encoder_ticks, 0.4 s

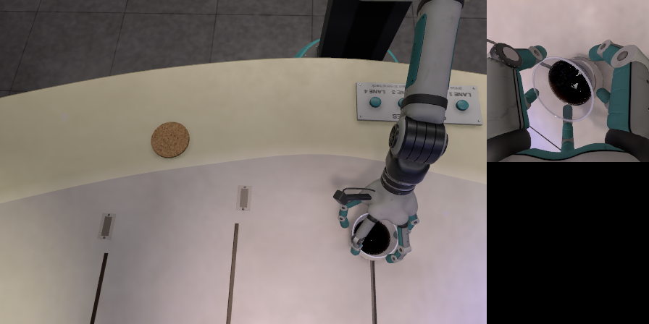R joints 8 50 54 0 46 -144, 878 -118 58, 50 -7 -87, -61 68 -41, 98, tips 0 -58 147, 55 -18 147, 34 46 146, -34 46 146, -55 -18 146. Torso joints 627. Camera 1001 -330 829, -33 -9 -94, -8 99 -7
2142,2623,2659,2047,2567,409,98,0,-58,147,55,-18,147,34,46,146,-34,46,146,-55,-18,146,627

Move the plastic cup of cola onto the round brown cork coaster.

2142,2622,2659,2047,2567,409,87,0,-57,147,47,-15,147,29,40,146,-29,40,146,-54,-18,147,627
